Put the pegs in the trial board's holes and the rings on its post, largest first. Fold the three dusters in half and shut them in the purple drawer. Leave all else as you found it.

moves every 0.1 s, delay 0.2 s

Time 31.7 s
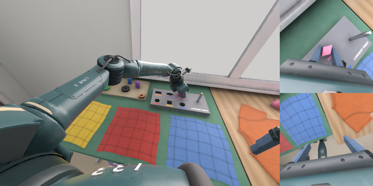C541 R591574265500600499591500458110e633530204 L569609365547587516531500405038e477543325 E524541

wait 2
L500497500
L500492500
L499484500499499500500
L498479501499498500500
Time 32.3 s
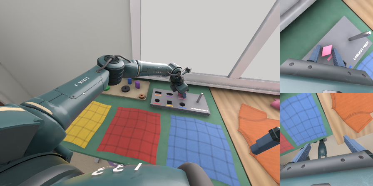C541 R591574265500600499591500458110e633530204 L569609365547587516531500405039e477543325 E524541

L495477503500495500500
L491478505500492500500
L485486507500488500500
L482493509500484500500
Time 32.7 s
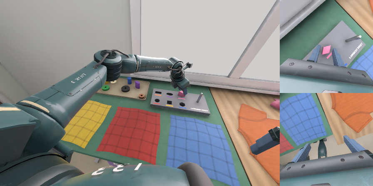C541 R591574265500600499591500458110e633530204 L568601366547587517535500406039e475538326 E524541

L479498510500482500500
L479500510500481500500
L478501510500481500500
L478501510500481500500
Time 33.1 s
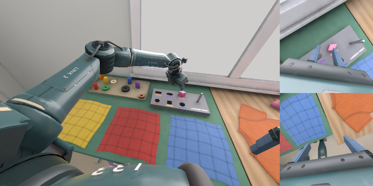C541 R591574265500600499591500458110e633530204 L561597369542587527553500416039e469532327 E524541

L477501511499480500500
L478501510499480500500
L478501510500481500500
L477501510500481500500e497490499
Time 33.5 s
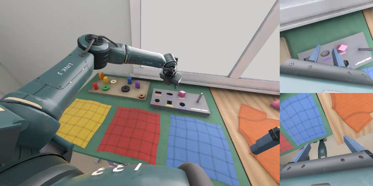C541 R591574265500600499591500458110e633530204 L552597374534587537575499433039e466528328 E524541

L477501510500481500500e498491499
L478501509500480501503
L477501509500480501500
L477501509500481500500
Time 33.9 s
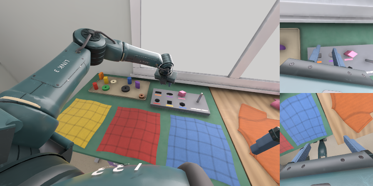C541 R591574265500600499591500458110e633530204 L543598378522587545590499456039e464525328 E524541

L477501509500481500500
L477501509500481500500
L477501509500481500500
L477501509500480500500
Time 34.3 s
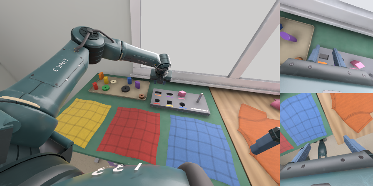C541 R591574265500600499591500458110e633530204 L533598382509587549599499483042e463524327 E524541

L477501508500480500500
L477501508500481500500
L477501508499481500500
L477501508499481500500
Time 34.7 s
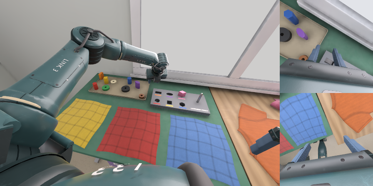C541 R591574265500600499591500458110e633530204 L524598386495587549599499512042e463524328 E524541

L478502507500481501500
L477501507500481501500
L477501507500480500500
L477501508500481500500
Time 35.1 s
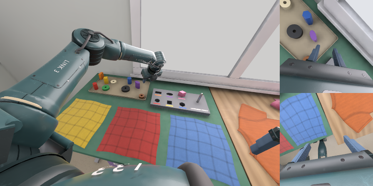C541 R591574265500600499591500458110e633530204 L514599389482587546592500538042e463525328 E524541

L478501507500481500500
L479501506500482500500
L482500505500484500500
L486500504500487500500
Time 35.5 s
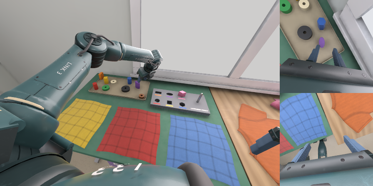C541 R591574265500600499591500458110e633530204 L505599392470587538578500562042e464528328 E524541

L491500503500492501500
L494501502500495500500
hold
hold
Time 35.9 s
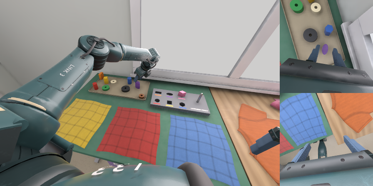C541 R591574265500600499591500458110e633530204 L499599394463587532565500576042e465530328 E524541

hold
L500502500
L500505500
L500512500
L500517500
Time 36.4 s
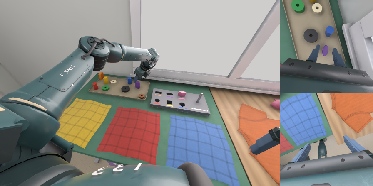C541 R591574265500600499591500458110e633530204 L498600394463587531564500577042e465530328 E524541

L500519500500501501500
L500518501
L500514500
L500509500
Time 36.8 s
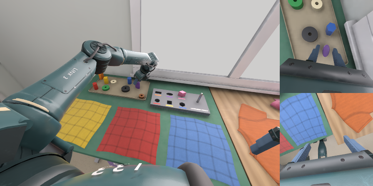C541 R591574265500600499591500458110e633530204 L498606394463587531564500577042e466534328 E524541

hold
hold
hold
L500500500500500500460
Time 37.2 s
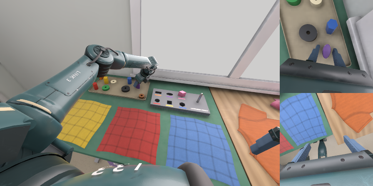C541 R591574265500600499591500458110e633530204 L498610394462587532565500576042e467536328 E524541

L500500500500500500460
L500500500500500500460
hold
hold
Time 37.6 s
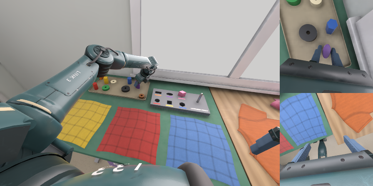C541 R591574265500600499591500458110e633530204 L498610394462587532565500576026e467536328 E524541

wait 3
L500497500
L500493500
L500484500
L501477500500501500500
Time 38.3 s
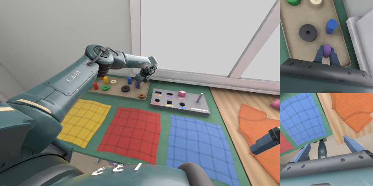C541 R591574265500600499591500458110e633530204 L498610394462587532565500576020e467536328 E524541

L502474499500504500500
L504476498500507500500
L506483498500511500500
L509490498500515500500
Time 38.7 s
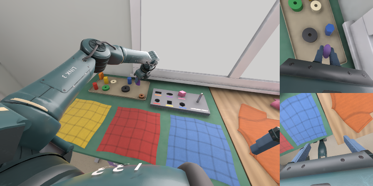C541 R591574265500600499591500458110e633530204 L498602394463587533566500575020e465531328 E524541

L510497497500518500500
L510499497500519500500
L510501496499519500500
L511501497499519499500
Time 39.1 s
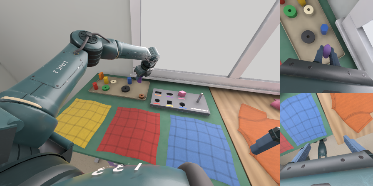C541 R591574265500600499591500458110e633530204 L502597393470587540580500560020e460526328 E524541

L512501496500519499500
L512501496500519500500
L511501496500520500500
L511501496500520500500
